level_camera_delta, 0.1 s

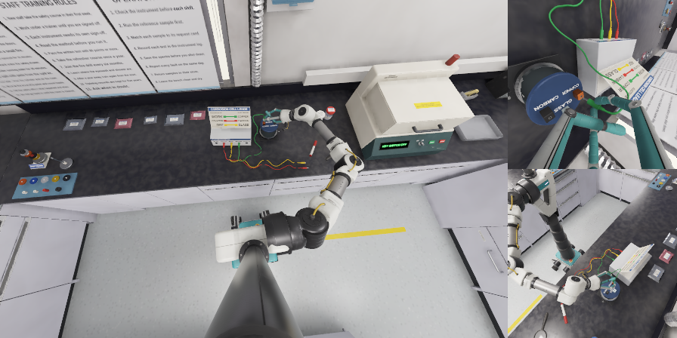R 73 931 709, -70 63 34, -48 -76 44, 40, tips 0 54 155, 9 6 198, -11 10 199. Base. Camera 1108, 0 93 36, 100 0 0

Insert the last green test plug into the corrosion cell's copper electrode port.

R499504502494504498485t500500500i490500497m509497497 B500500500
